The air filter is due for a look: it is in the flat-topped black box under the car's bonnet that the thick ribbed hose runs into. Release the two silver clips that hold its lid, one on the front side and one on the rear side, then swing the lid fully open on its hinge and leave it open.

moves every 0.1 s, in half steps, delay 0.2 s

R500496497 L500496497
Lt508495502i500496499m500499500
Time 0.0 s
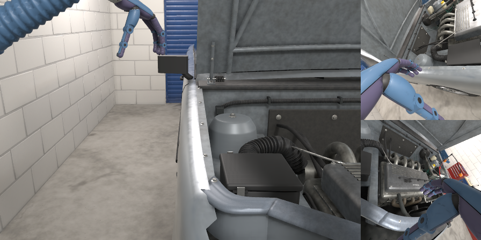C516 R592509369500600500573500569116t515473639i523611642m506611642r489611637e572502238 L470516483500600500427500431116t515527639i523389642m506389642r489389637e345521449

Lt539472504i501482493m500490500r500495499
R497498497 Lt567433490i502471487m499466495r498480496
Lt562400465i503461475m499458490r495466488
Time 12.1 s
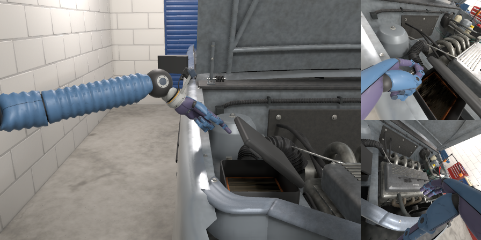C516 R592509370500600500573500569116t515473639i523611642m506611642r489611637e572502238 L526578489563558449460467414000t535411607i529388644m505469568r492472561e375548437

R499498499 L578422487503498500500
R499498499 L586428493503498500500
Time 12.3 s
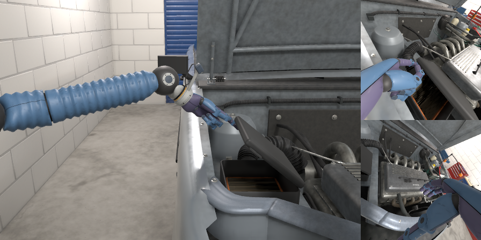C516 R592509369500600500573500569116t515473639i523611642m506611642r489611637e572502238 L533571485565557449461468414000t535411607i528382642m505469568r492472561e377548436

L595436493503498500500
L599450491504498499500i502499500
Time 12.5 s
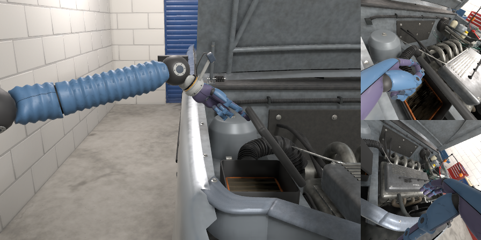C516 R592509370500600500572500569116t515473639i523611642m506611642r489611637e572501238 L541564484565558450462468413000t535411607i528382642m505469568r492472561e384544437

L599462491504498499500i503500500
L595476493503498500500
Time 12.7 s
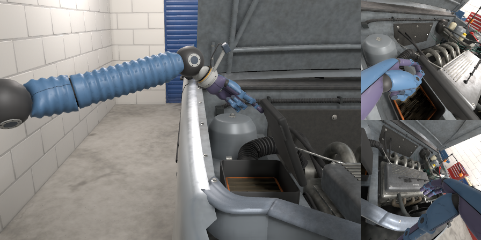C516 R592509369500600500573500569116t515473639i523611642m506611642r489611637e572502238 L552558484565558451463469413000t535410607i528382642m505469568r492472561e394540436

L586486493504496501500
L568494494i502500500
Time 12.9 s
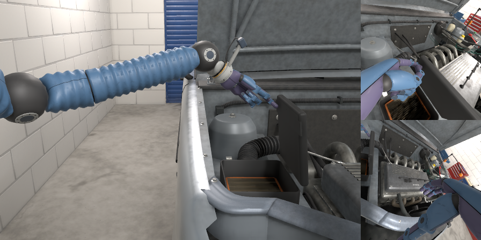C516 R593509369500600500573500569116t515473639i523611642m506611642r489611637e572502238 L562555483566558452463470412000t535410607i529382642m505469568r492472561e405536434

L548498497
R494494500 L531500500501500499500
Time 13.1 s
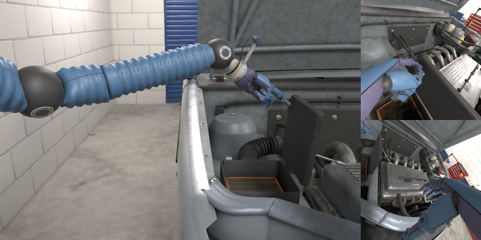C516 R593509369500600500573500569116t515473639i523611642m506611642r489611637e572501238 L572554483566559454464470411000t535410607i530382642m505469568r492472561e415532431

L520500500i501499500
hold
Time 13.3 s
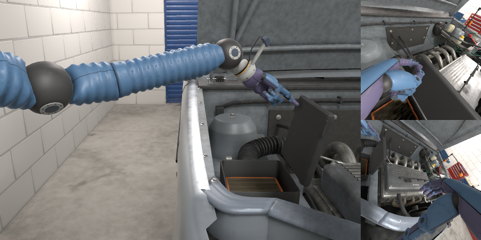C516 R593509369500600500573500569116t515473639i523611642m506611642r489611637e572501238 L576554482566559454465471411000t535410607i530382642m505469568r492472561e422530428

L503500497
L503500497i502496499
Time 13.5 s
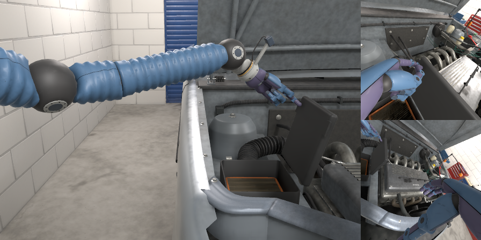C516 R592509369500600500573500569116t515473639i523611642m506611642r489611637e572501238 L578554483567559455465471411000t535410607i529384643m505469568r492472561e424528427

hold
L499500496i503494498e511490497
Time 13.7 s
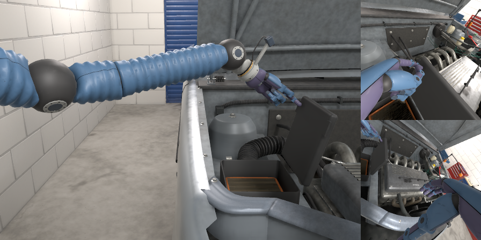C516 R592509369500600500573500569116t515473639i523611642m506611642r489611637e572501238 L578554483567559455466472411000t535410607i529385643m505469568r492472561e425528427

L480494492499504501500i504495498
L456486487499504507500i504495498
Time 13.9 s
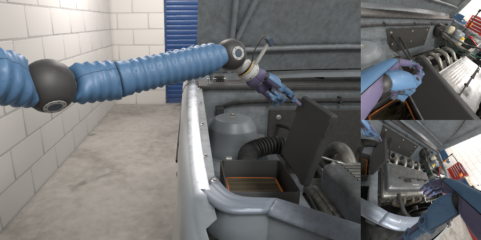C516 R592509369500600500573500569116t515473639i523611642m506611642r489611637e572501238 L578554483567559456466472410000t535410607i528385643m505469568r492472561e425528427

L431472482500502511500i500499499
R493494499 L414462473501498513500i498501500
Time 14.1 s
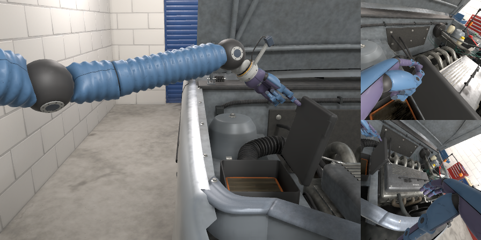C516 R593509369500600500573500569116t515473639i523611642m506611642r489611637e572502238 L576554482566560455466471411000t535410607i531380642m505469568r492472561e423528428

L408458465503498514500i498502501
L414456456504498516500e429496531
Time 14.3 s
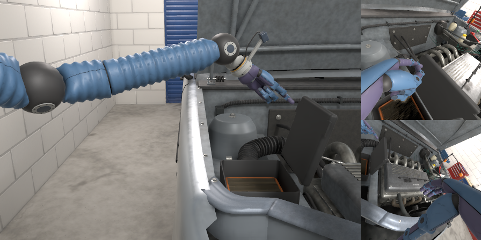C516 R593509369500600500573500569116t515473639i523611642m506611642r489611637e572502238 L569552480564563456467470410000t535410607i531380641m505469568r492472561e416530432

R499496499 L421458452506496517500e438488529
L426458449507496518500
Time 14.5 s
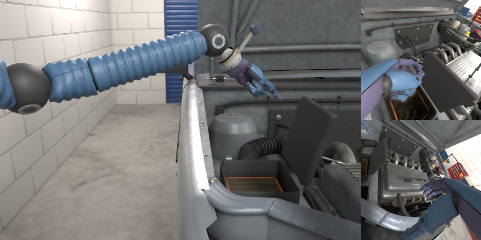C516 R592509369500600500573500569116t515473639i523611642m506611642r489611637e572502237 L559547476561567458470470409000t535410607i530381642m505469568r492472561e406531436

L436464454506496517500
L453468462504498513500
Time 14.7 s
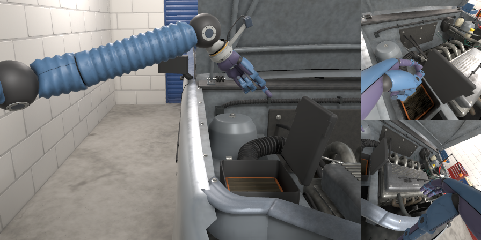C516 R592509369500600500573500569116t515473639i523611642m506611642r489611637e572501237 L551543471558572461474471408000t535410607i530382642m505469568r492472561e398530439

R497496500 L472482477
L489492492500500503500
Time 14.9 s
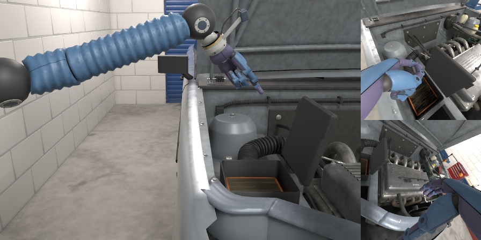C516 R593509369500600500573500569116t515473639i523611642m506611642r489611637e572502237 L545540467555576464477472407000t535410607i530382642m505469568r492472561e393529441

hold
hold
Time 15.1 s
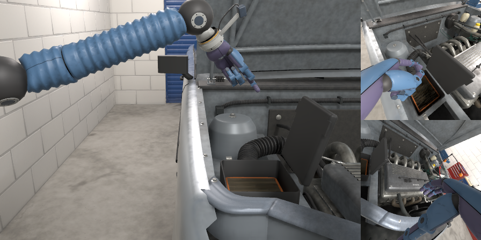C516 R593509369500600500573500569116t515473639i523611642m506611642r489611637e572502238 L543539465553577464478472407000t535410607i530382642m505469568r492472561e391528442

hold
L496496499t500508510i499501500m500501505r500500501
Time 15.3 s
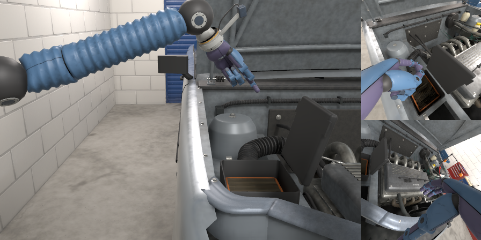C516 R593509369500600500573500569116t515473639i523611642m506611642r489611637e572502238 L543539465553577464478472407000t535410607i530382642m505469568r492472561e391528442

Lt497534529i496504500m500499529r499503517
Lt489575538i494506500m500468563r498487554
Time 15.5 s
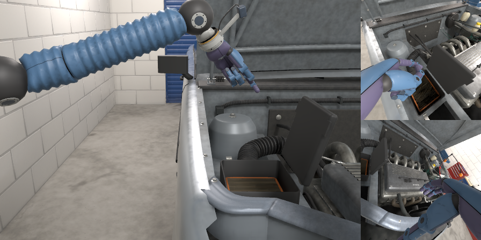C516 R593509369500600500573500569116t515473639i523611642m506611642r489611637e572502238 L543539465553577464478472407000t535411607i530382642m505469568r492472561e391528442

Lt483597523i495505500m500435565r498450571
Lt484575505i497503500m501425541r499423555
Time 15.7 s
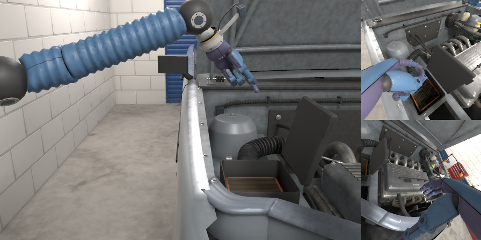C516 R593509369500600500573500569116t515473639i523611642m506611642r489611637e572502238 L543539465553577464478472407000t533431628i527385642m505471587r491475572e391528442

Lt491543493m501451511
Lt496519494m500477500
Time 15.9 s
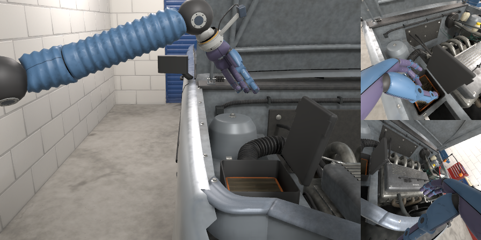C516 R593509369500600500573500569116t515473639i523611642m506611642r489611637e572502237 L543539465553577464478472407075t522497647i524388642m505425639r489444629e391528442

Lr500483498
Lm500497500
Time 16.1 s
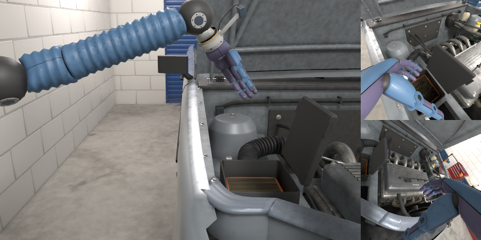C516 R593509369500600500573500569116t515473639i523611642m506611642r489611637e572502237 L543539465553577464478472407114t516520641i523389643m506394643r490401639e391528442

hold
hold
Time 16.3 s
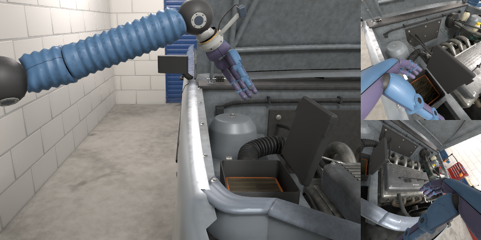C516 R593509369500600500573500569116t515473639i523611642m506611642r489611637e572502237 L543539465553577464478472407116t515526639i523389643m506389642r490392638e391528442

hold
hold
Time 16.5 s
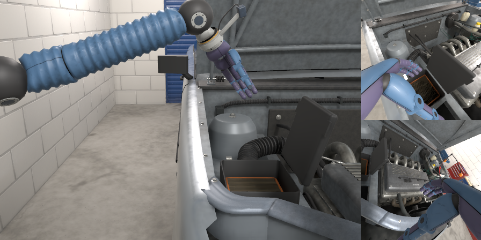C516 R593509369500600500573500569116t515473639i523611642m506611642r489611637e572502237 L543539465553577464478472407116t515527639i523389643m506389642r490388638e391528442

hold
hold
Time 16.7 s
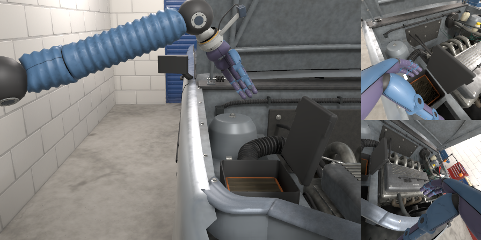C516 R593509369500600500573500569116t515473639i523611642m506611642r489611637e572502237 L543539465553577464478472407116t515527639i523389643m506389642r490388638e391528442

hold
hold
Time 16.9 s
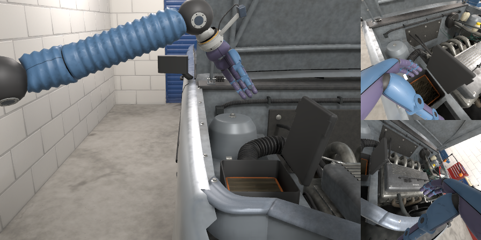C516 R593509369500600500573500569116t515473639i523611642m506611642r489611637e572502237 L543539465553577464478472407116t515527639i523389643m506389642r490388638e391528442

hold
hold
